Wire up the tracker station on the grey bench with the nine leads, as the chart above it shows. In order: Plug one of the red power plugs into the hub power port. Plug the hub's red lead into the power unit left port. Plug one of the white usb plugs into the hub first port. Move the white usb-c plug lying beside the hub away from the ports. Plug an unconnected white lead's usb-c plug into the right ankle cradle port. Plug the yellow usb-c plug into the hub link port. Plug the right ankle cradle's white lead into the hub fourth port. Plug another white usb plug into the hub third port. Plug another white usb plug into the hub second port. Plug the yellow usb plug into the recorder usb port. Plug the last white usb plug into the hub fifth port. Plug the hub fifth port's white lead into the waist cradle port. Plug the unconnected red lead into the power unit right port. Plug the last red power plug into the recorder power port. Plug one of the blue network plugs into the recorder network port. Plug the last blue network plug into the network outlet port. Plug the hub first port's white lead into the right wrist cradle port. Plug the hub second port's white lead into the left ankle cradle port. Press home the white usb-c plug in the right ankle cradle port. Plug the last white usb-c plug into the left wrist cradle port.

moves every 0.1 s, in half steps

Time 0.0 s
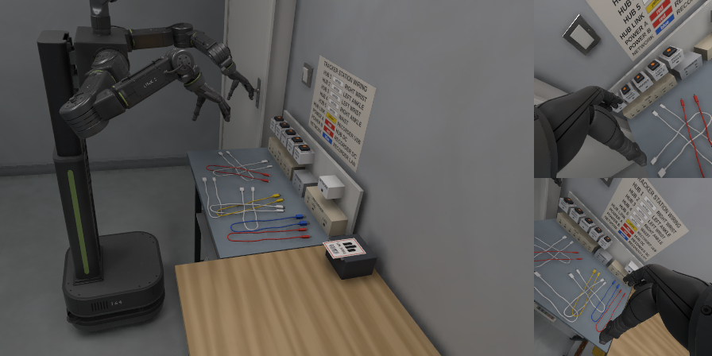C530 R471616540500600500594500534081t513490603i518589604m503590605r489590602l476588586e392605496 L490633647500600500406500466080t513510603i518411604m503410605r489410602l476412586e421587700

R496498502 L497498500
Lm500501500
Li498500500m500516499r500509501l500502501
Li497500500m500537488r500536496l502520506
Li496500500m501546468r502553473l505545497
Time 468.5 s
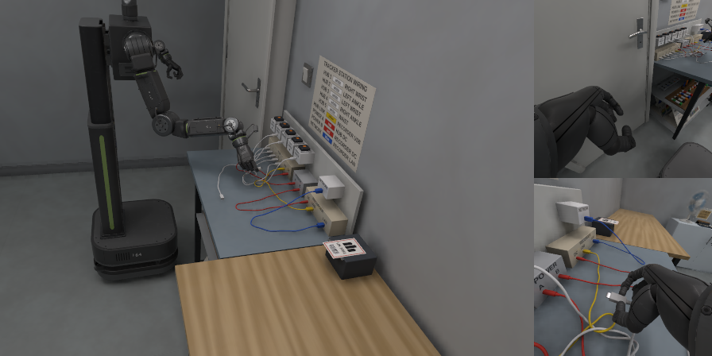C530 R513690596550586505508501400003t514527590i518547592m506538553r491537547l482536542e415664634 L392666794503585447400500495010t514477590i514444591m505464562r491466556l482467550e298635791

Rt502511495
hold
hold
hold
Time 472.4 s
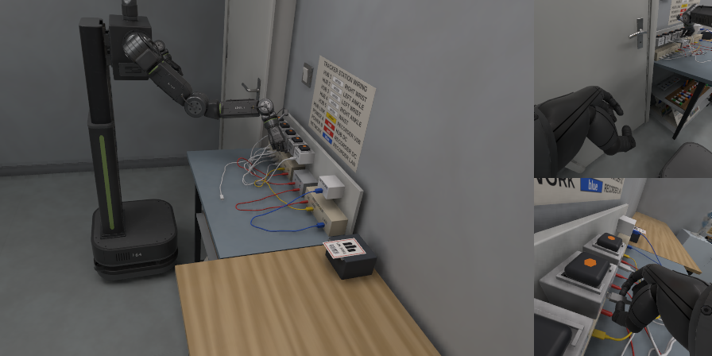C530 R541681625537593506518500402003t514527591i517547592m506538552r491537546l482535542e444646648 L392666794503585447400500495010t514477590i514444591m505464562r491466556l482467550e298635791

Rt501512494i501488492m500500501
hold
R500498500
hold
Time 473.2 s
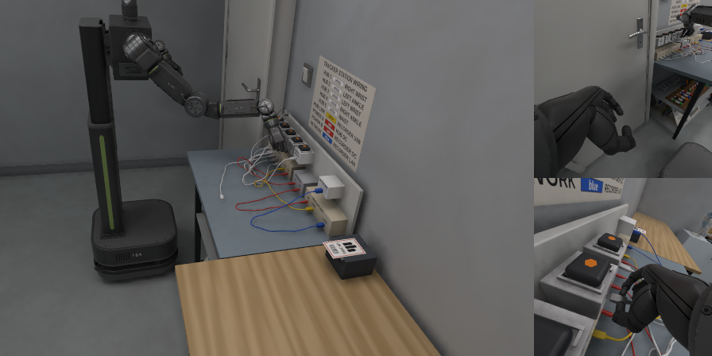C530 R541681625537593506518500402003t514527590i518547592m506538553r491537546l482535542e445645648 L392666794503585447400500495010t514477590i514444591m505464562r491466556l482467550e298635791

Ri501486490
Rt502515492
Rt502511495i502489493
hold
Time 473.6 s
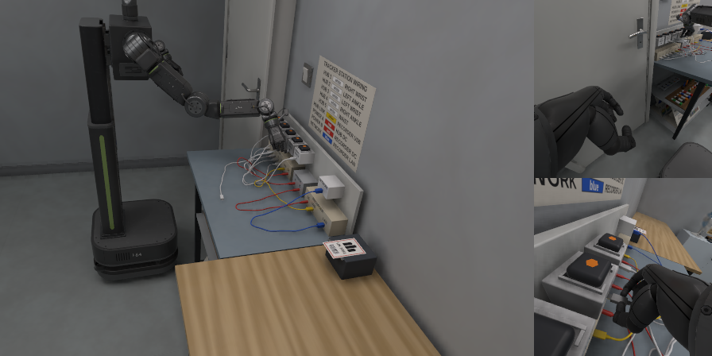C530 R541681625537593506518500402003t513527590i516547592m506538553r491537546l482535542e445645648 L392666794503585447400500495010t514477590i514444591m505464562r491466556l482467550e298635791

hold
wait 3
R498496499
R497494500500502500500
R499494502
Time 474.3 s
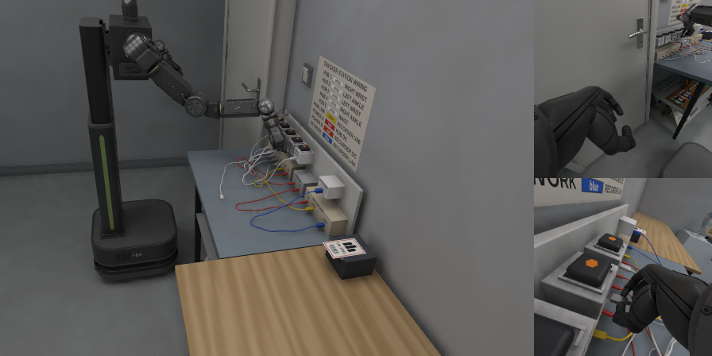C530 R541680625537593506517500402004t513527591i515547592m506538553r491537546l482535542e445645648 L392666794503585447400500495010t514477590i514444591m505464562r491466556l482467550e298635791

R500496503500504500500
R503498502500506500500
R503498502500506500500t503513494i503488492
Rt503515492i503486490
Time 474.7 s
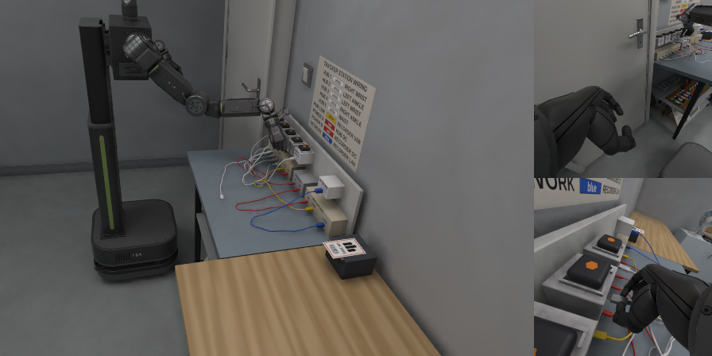C530 R541680625537593505515500401004t513527591i515547592m506538553r491537546l482535542e446644649 L392666794503585447400500495010t514477590i514444591m505464562r491466556l482467550e298635791

R503500502t504517491i504484488
Rt504519489i504482486
Rt504521487i505480484
Rt504523485i505479482
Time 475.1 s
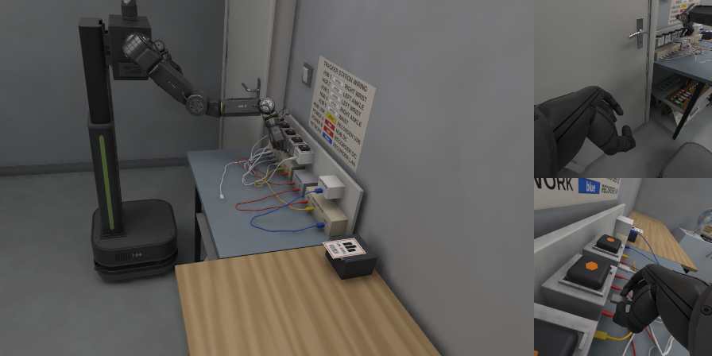C530 R542680625537593505514500401003t513527590i515547592m506538553r491537546l482535542e446644649 L392666794503585447400500495010t514477590i514444591m505464562r491466556l482467550e298635791

hold
Rt505523486
R499498502501496498500
R494496501502494494500
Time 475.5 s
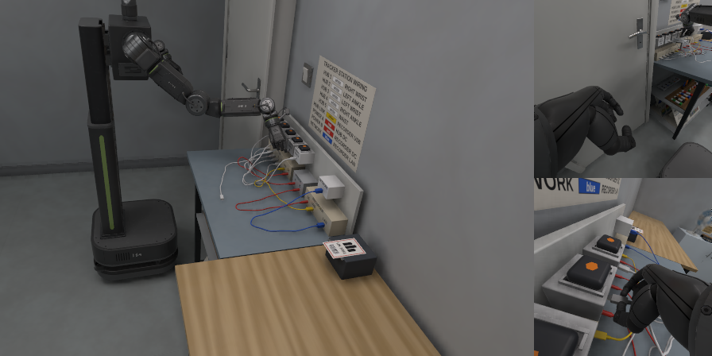C530 R542680625537593505514500401003t513527591i516548592m506538553r491537546l482535542e446644649 L392666794503585447400500495010t514477590i514444591m505464562r491466556l482467550e298635791

R492496501504494488500
R490498500504496481500
R491498498505498484500
R494498498504498488500t504519489i504482486
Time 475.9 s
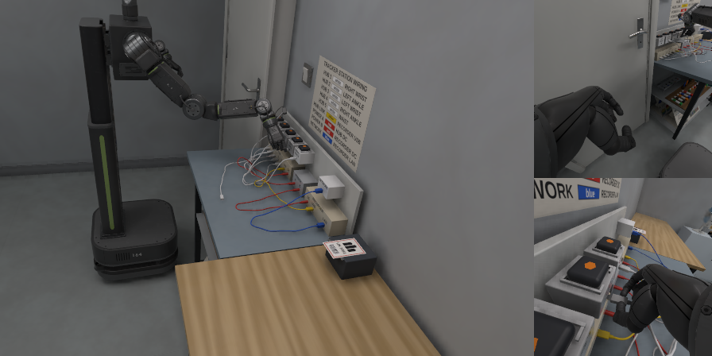C530 R541680626544590508517500401003t513527591i516547592m506538553r491537546l482535542e442649649 L392666794503585447400500495010t514477590i514444591m505464562r491466556l482467550e298635791

Rt503514492i503486490m500500499
Rt502511494i502488492
hold
hold
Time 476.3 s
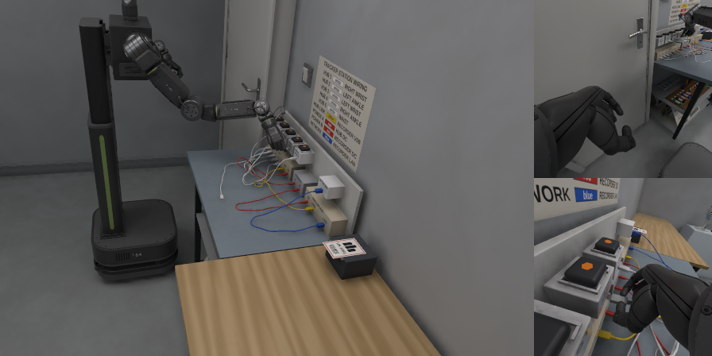C530 R541679626546588509517501402003t513527590i516547592m506538552r491537546l482535542e441650648 L392666794503585447400500495010t514477590i514444591m505464562r491466556l482467550e298635791

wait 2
R500500497
R501500498
R504500498
R504498501500504500500
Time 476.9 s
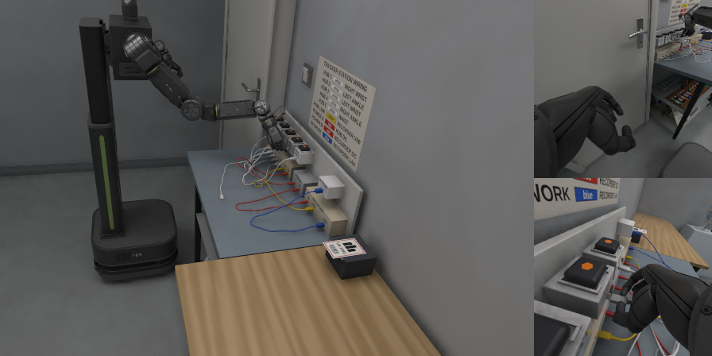C530 R541680625546588509517501402003t514527590i517547592m506538552r491537546l482535542e441649648 L392666794503585447400500495010t514477590i514444591m505464562r491466556l482467550e298635791

R506498502500506500500
Rt502512495m500500501
Rt503515493i502486490
Rt504517491i503484488
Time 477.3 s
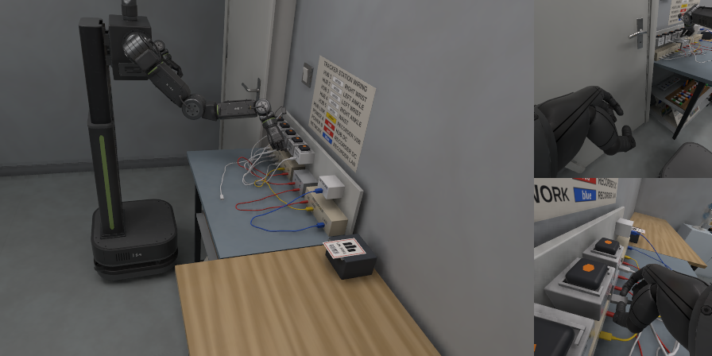C530 R542679626546588508515501401003t513527590i516547592m506538552r491537546l482535542e442648649 L392666794503585447400500495010t514477590i514444591m505464562r491466556l482467550e298635791

Rt504519489i503482486
Rt505521487i505480484
Rt505523486i505479482
Rt505524485i505478481
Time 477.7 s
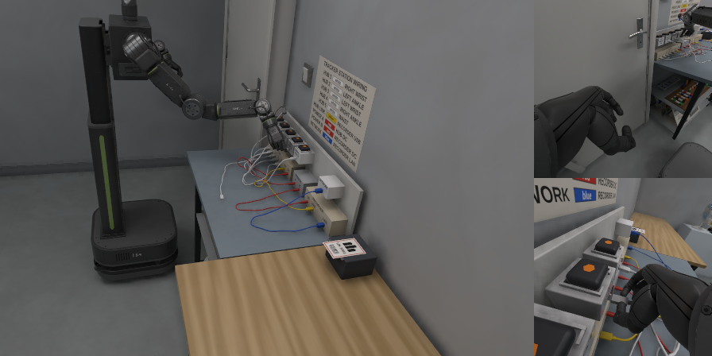C530 R542679626546588508515501401003t512527590i516547592m506538553r491537546l482535542e442648649 L392666794503585447400500495010t514477590i514444591m505464562r491466556l482467550e298635791

R501502498t506525483i506477479
hold
R504504498500502500500
R506504499500506500500
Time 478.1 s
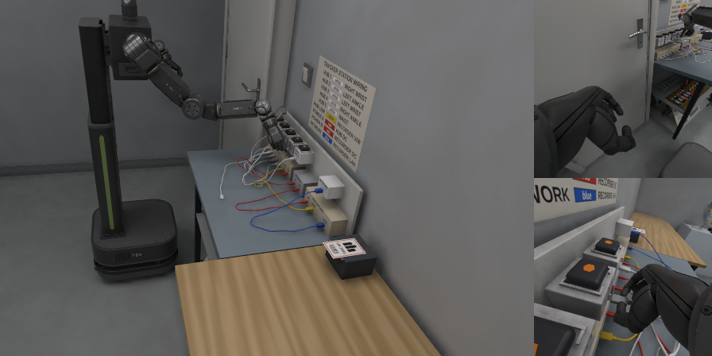C530 R542680626546588508515501401003t512527590i516548592m506538553r491537546l482535542e442648649 L392666794503585447400500495010t514477590i514444591m505464562r491466556l482467550e298635791

R507502500500508500500
R509502502500508500500
R509502502500506500500
R509502502500504500500
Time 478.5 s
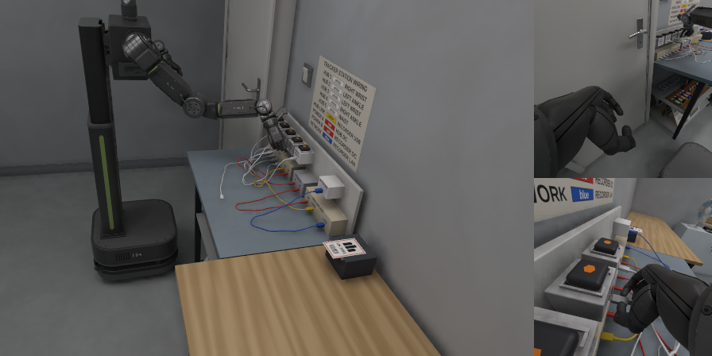C530 R542680626547588506511501401003t512527590i515548592m506538553r491537546l482535542e443647650 L392666794503585447400500495010t514477590i514444591m505464562r491466556l482467550e298635791

hold
hold
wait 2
R507502500500502500500t507526481i506476477
R509502502500504500500t507527480i507475476
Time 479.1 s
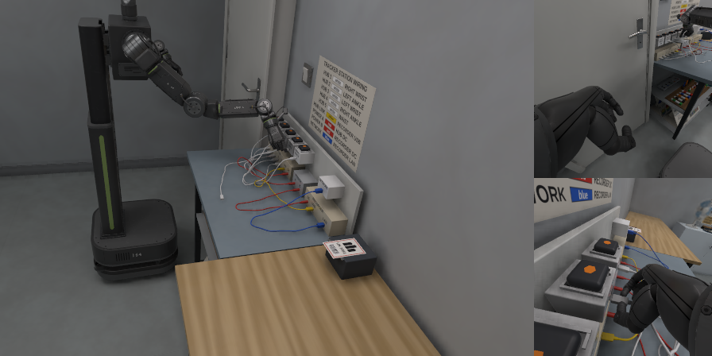C530 R542680626547588505510501400003t512527590i515548592m506538553r491537546l482535542e444646650 L392666794503585447400500495010t514477590i514444591m505464562r491466556l482467550e298635791

R510502503500506500500
R513502502502508501500
R513502502502508501500
R515502504500508500500
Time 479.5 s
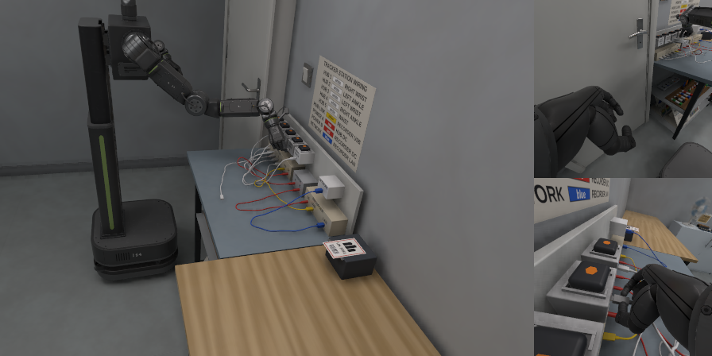C530 R543680626547588504506501400002t510528590i515548592m506538553r491537546l482535542e445645651 L391666794503585447400500495010t514477590i514444591m505464562r491466556l482467550e298635791

R513502502
hold
hold
hold
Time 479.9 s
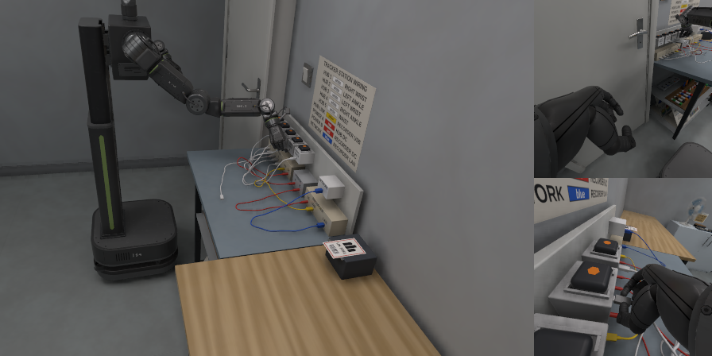C530 R543680626547588502504501400002t509529590i515548592m506538553r491537546l482535542e446644651 L392666794503585447400500495010t514477590i514444591m505464562r491466556l482467550e298635791

hold
hold
hold
hold
Rt511526482i507474475
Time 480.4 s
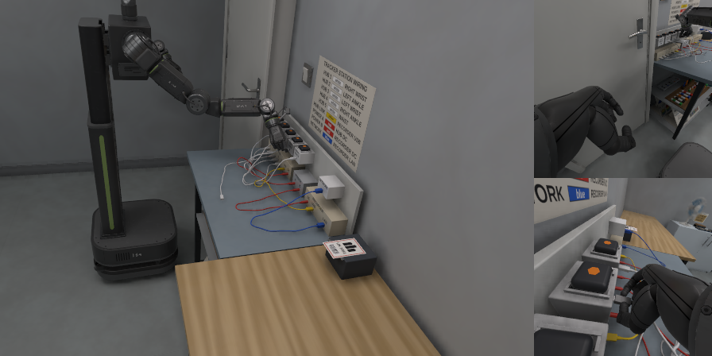C530 R543680626547588502504501400002t509529590i515549592m506538553r491537546l482535542e446643651 L392666794503585447400500495010t514477590i514444591m505464562r491466556l482467550e298635791

hold
hold
R506500499500496500500t511525483i507475477
R502500497500490500500t511523485i506476479
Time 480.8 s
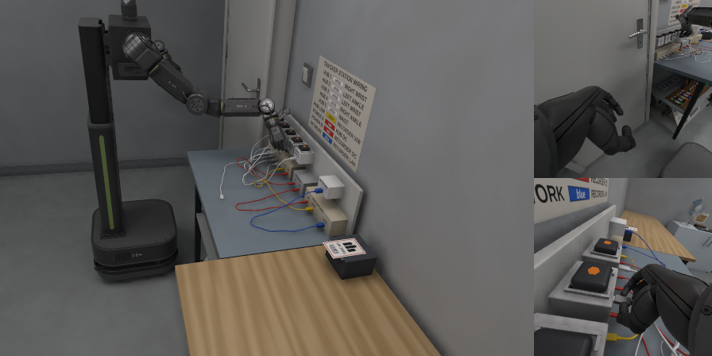C530 R543680626547588503505501400002t509529590i515548592m506538553r491537546l482535542e446644651 L392666794503585447400500495010t514477590i514444591m505464562r491466556l482467550e298635791

R500500497500486500500t506512494i503486492
R498500496500484500500t499500500i500500501
R495500496500486500500t500499500i500501500
R495500496502488501500t500499500i500502500
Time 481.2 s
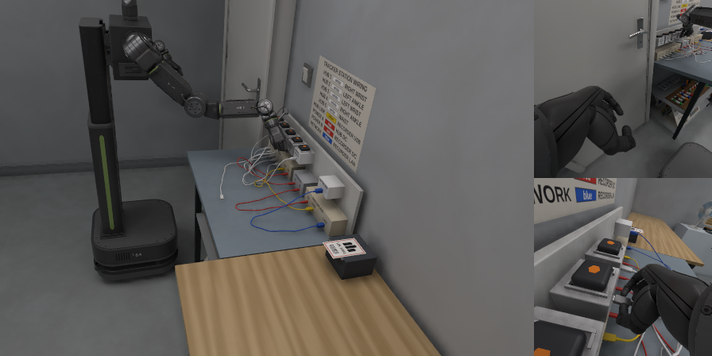C530 R543680626547588506512500401004t509527590i515549593m506538553r491537546l482535542e444646650 L392666794503585447400500495010t514477590i514444591m505464562r491466556l482467550e298635791

R494500498t501498499i500503499
R494500498500494500500t500497499i500504499
R494500498501494498500t502496500i499505499m500499504r500500501l500500502
R492504497t504498501m500500505r500498505l500499503
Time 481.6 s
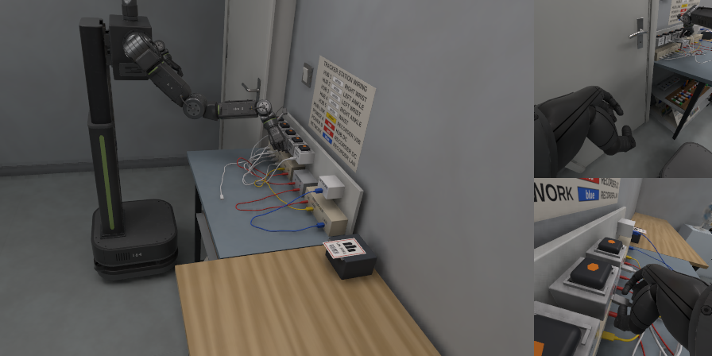C530 R543680626546588508516501401009t509524589i515553592m506538554r491537547l481535543e443648649 L392666794503585447400500495010t514477590i514444591m505464562r491466556l482467550e298635791

R491506496t504500501i500501500m500500505r501497505l501498505
R491506496500498500500t503501501m500500505r500499504l501497504
Rr500500503l501499504
R496502499t501501500m500499503r500501503
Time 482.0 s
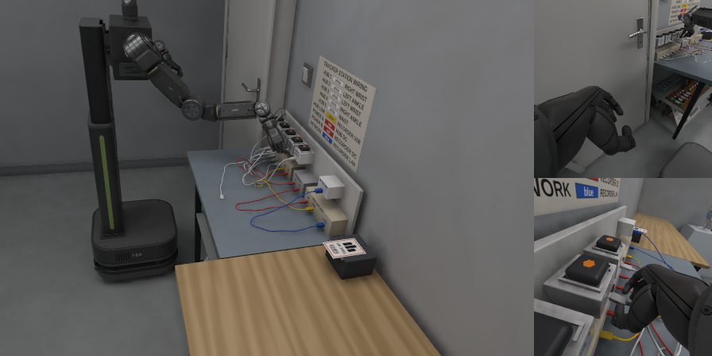C530 R542681626546588509517501401010t514524591i515554592m506537561r492534553l482533548e441649649 L392666794503585447400500495010t514477590i514444591m505464562r491466556l482467550e298635791

Rt501501500r500500502l500500502
Ri500499500r500499502
Rt500505500i500495500
hold
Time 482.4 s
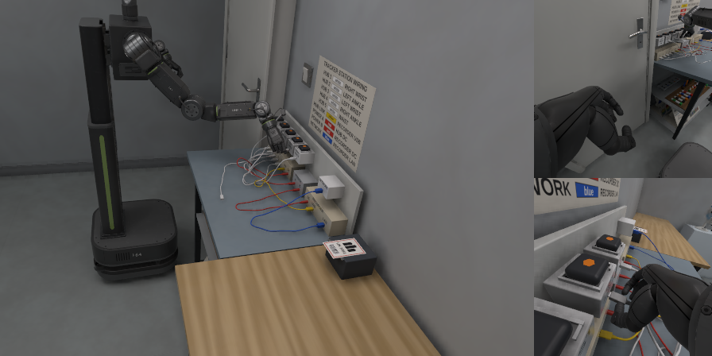C530 R542681626546588509517501402006t514526591i515552592m506537562r492534555l482533550e441649649 L392666794503585447400500495010t514477590i514444591m505464562r491466556l482467550e298635791

Rt500499500i501495500
Ri500495500
Rt501503497i501495497
Rt502515493i503488492m500500498r500500498l500501498
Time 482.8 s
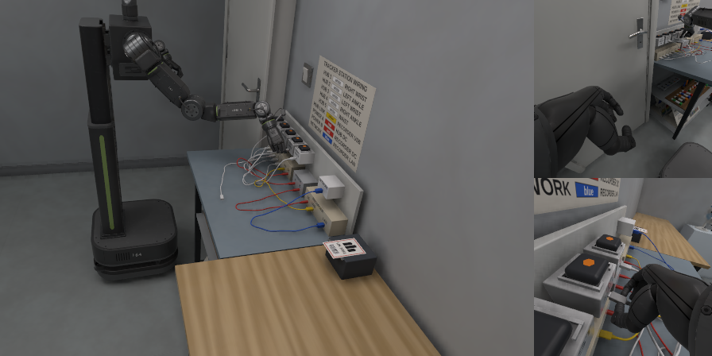C530 R542681626546588509517501402003t515526590i516547591m506537562r492534555l482533550e441649649 L392666794503585447400500495010t514477590i514444591m505464562r491466556l482467550e298635791

Rt503523487i504483486m500500497l501500498
Rt503523486i505482485r500500497l501500498
Rt503524485i505480484m500500497l501500498
Ri505479484r500500498
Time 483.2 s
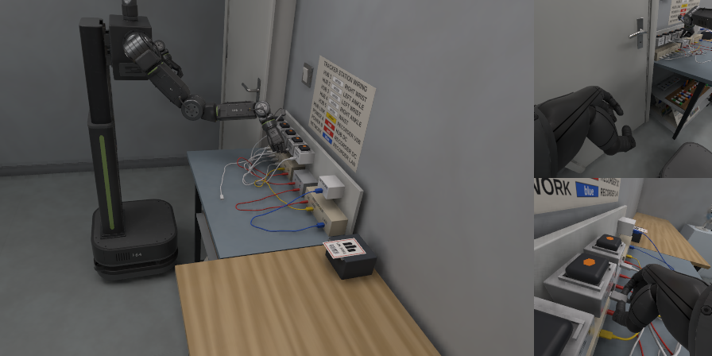C530 R542681626546588509517501402001t514528590i516547591m506537559r492534553l483533547e441649649 L392666794503585447400500495010t514477590i514444591m505464562r491466556l482467550e298635791

Rm500500497r500500498l500500498
Rr500500498l500500498
hold
Rm500500498r500500498l500501498
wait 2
R498498499t504523484i505478482m500501498r500501499l500501499
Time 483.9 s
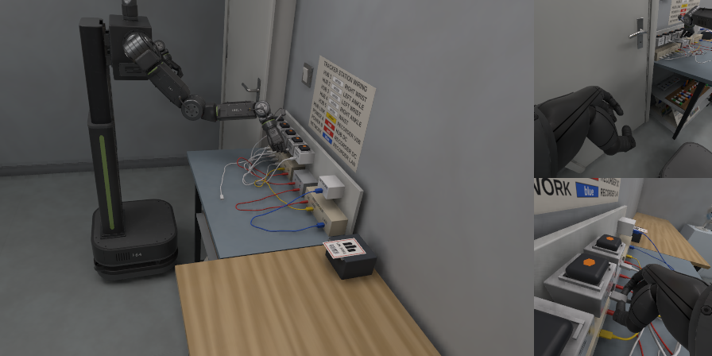C530 R542681626546588509517501402001t514528590i515547592m506537554r492533549l482534544e441649649 L392666794503585447400500495010t514477590i514444591m505464562r491466556l482467550e298635791

R498494499500502500500t504524483i505478481
R500492500500504500500
R502492501
R503492502500506500500i505478481r500501499
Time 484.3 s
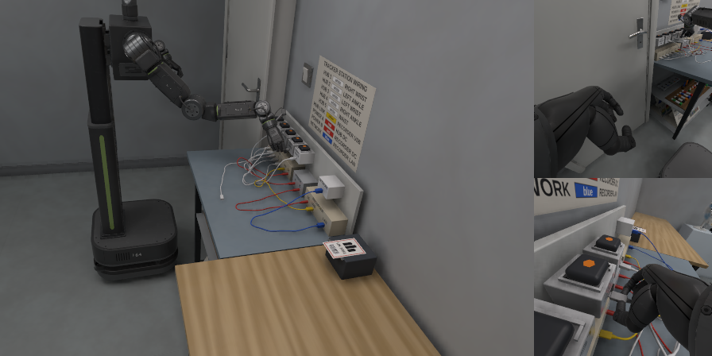C530 R542681626546588508516501401001t514529590i516547592m506538553r492534548l482535543e441649649 L392666794503585447400500495010t514477590i514444591m505464562r491466556l482467550e298635791

R503492502500506500500
hold
R504494501
hold
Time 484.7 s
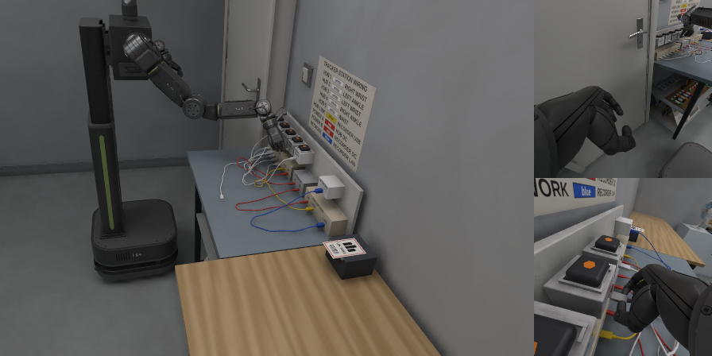C530 R542681626546589507513501401001t513529590i515547592m506538553r492535547l482535543e442648649 L392666794503585447400500495010t514477590i514444591m505464562r491466556l482467550e298635791

Ri506478481r499501499
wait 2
R503496502499502504500t506525482i506477479
R504496501498502509500t506525481
R506496502496504512500
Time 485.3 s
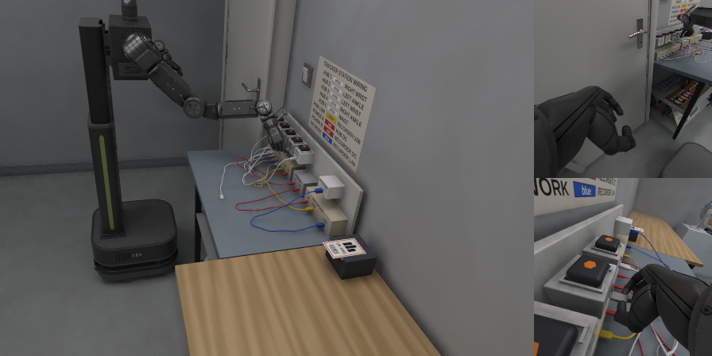C530 R542681626544590507513501401001t513529590i515547592m506538553r491536547l482535543e443647650 L392666794503585447400500495010t514477590i514444591m505464562r491466556l482467550e298635791

R508494503496506512500t507525481
R509496504497508508500
R512496504499510504500
R514496505499510502500
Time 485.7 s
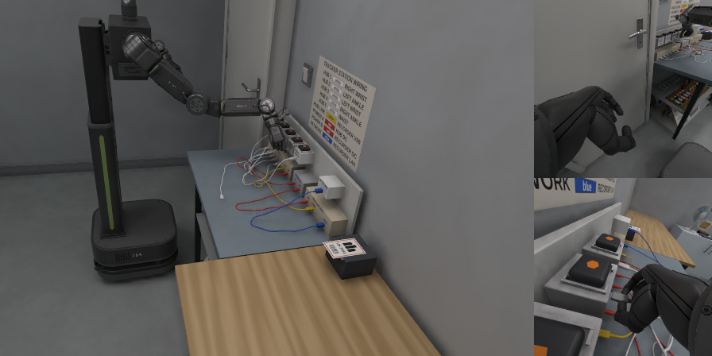C530 R542681626540592504510500400001t512529590i515548592m506538553r491536547l482535543e446643651 L392666794503585447400500495010t514477590i514444591m505464562r491466556l482467550e298635791

R515496506500508500500
R514496505500506500500
hold
hold
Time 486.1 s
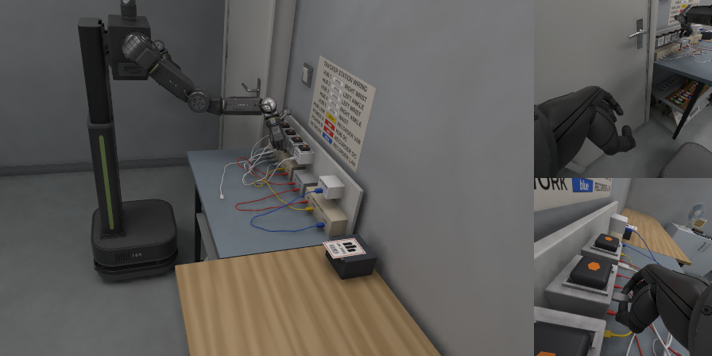C530 R542680626539592502505500400001t511530589i515548592m506538553r491536547l482535543e448641651 L391665794503585447400500495010t514477590i514444591m505464562r491466556l482467550e298635791

hold
hold
R509500502506496499500
R506500499511492498500
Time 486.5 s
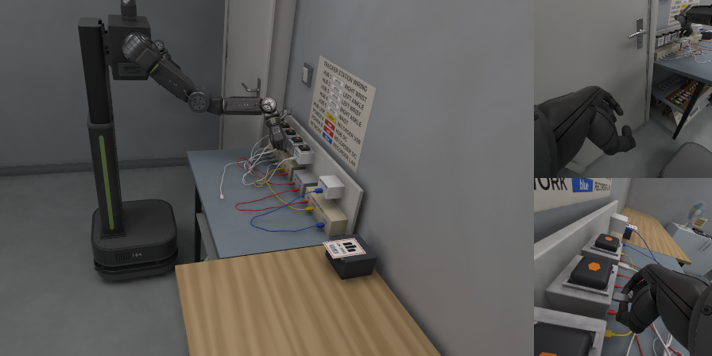C530 R542680626539592504506501400000t511530589i515548592m506538553r491536547l482535543e448641651 L391665794503585447400500495010t514477590i514444591m505464562r491466556l482467550e298635791

R506500499516492499500
R507500500518496499500
R509498502514502501500
R510498503507504500500
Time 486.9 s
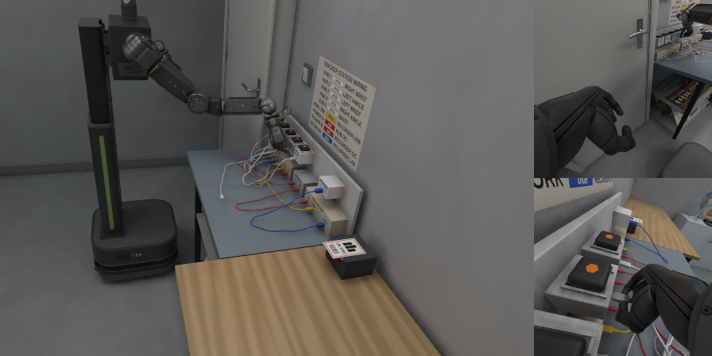C530 R542681627539591512508510401000t511530589i515548591m506538553r491536547l482535543e447642650 L392666794503585447400500495010t514477590i514444591m505464562r491466556l482467550e298635791

R512498504498506499500
R512498504491504496500
R511498506485504494500
R511498506482502494500
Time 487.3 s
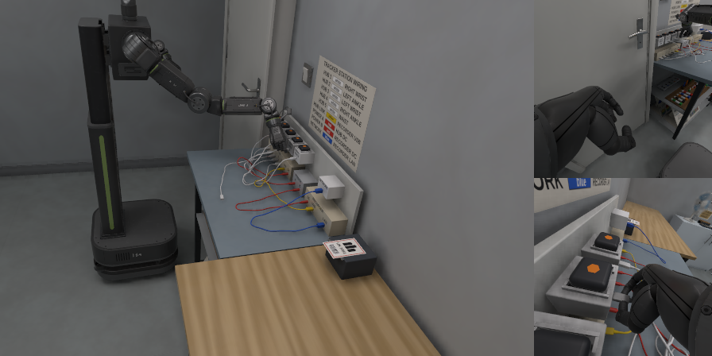C530 R543681627541591507505505400000t511530589i515548591m506538553r491536547l482535543e448641651 L392666794503585447400500495010t514477590i514444591m505464562r491466556l482467550e298635791

hold
hold
hold
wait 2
R509496502504500501500
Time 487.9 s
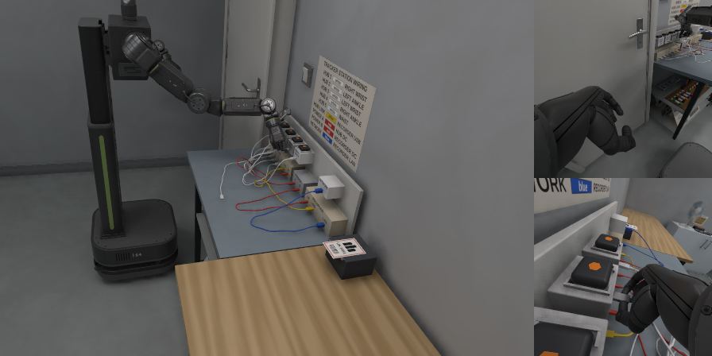C530 R543681627542591503505501400000t511530589i515548592m506538553r491536547l482535543e447642651 L392666794503585447400500495010t514477590i514444591m505464562r491466556l482467550e298635791

R510496500510498503500
R510496500515500504500
R512496501516502505500
R512498501510504503500
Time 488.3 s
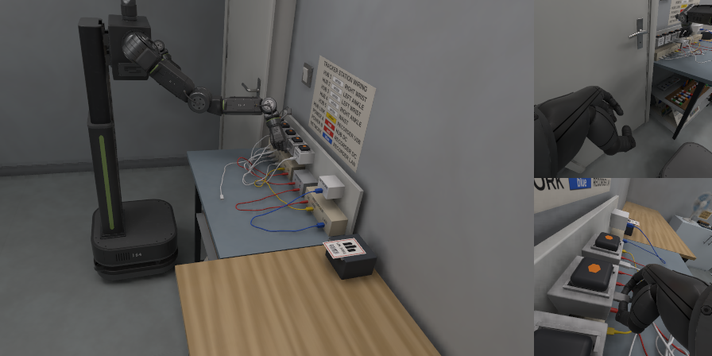C530 R543681627541591507505506400000t511530589i515548591m506538553r491536547l482535543e448641651 L392666794503585447400500495010t514477590i514444591m505464562r491466556l482467550e298635791

R512498501503504502500
R510496503496504499500
R512496504492504497500
hold
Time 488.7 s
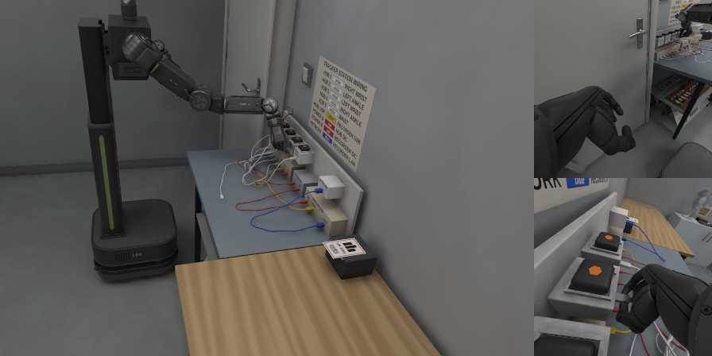C530 R543681627540591508502507400000t510530589i515548591m506538553r491536547l482535543e449639651 L392666794503585447400500495010t514477590i514444591m505464562r491466556l482467550e298635791

hold
hold
hold
R503500500495490494500
